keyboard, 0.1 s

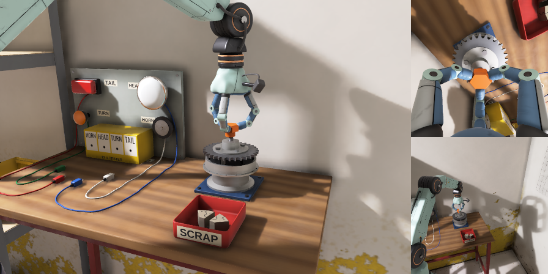R 59 218 816, 1 100 0, -99 1 -15, 31, tips 0 -22 132, 20 13 132, -20 13 132. Camera 365, 0 28 96, 100 1 0

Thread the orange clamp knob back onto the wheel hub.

> r1 x15
